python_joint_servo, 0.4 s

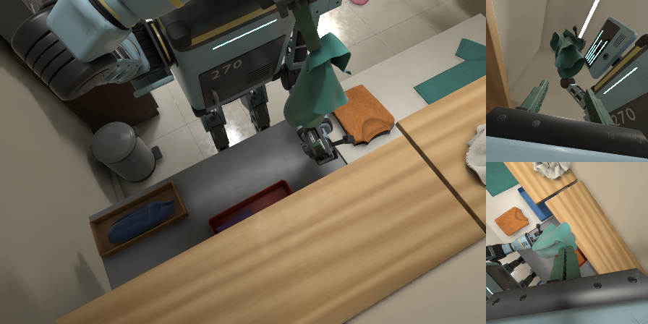R joints 151 18 -76 88 113 -96 13, 356 -4 696, 46 24 -86, 84 -43 33, 2. L joints 15 -5 -14 88 153 -86 -93, 353 62 328, -6 -38 92, -99 17 0, 65. Torso joints 499. Base. Camera 610 -234 1045, -35 13 -93, 47 88 -6
right.servo_j([2.628, 0.307, -1.332, 1.541, 1.978, -1.678, 0.235])
right.gripper.move(0.002)
left.servo_j([0.261, -0.090, -0.236, 1.540, 2.674, -1.503, -1.618])
left.gripper.move(0.065)
torso.move(0.499)
base.move(0.000, 0.000, 0.000)

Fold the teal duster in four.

right.servo_j([2.639, 0.326, -1.368, 1.540, 2.022, -1.637, 0.509])
right.gripper.move(0.003)
left.servo_j([0.259, -0.090, -0.235, 1.533, 2.675, -1.508, -1.620])
torso.move(0.501)
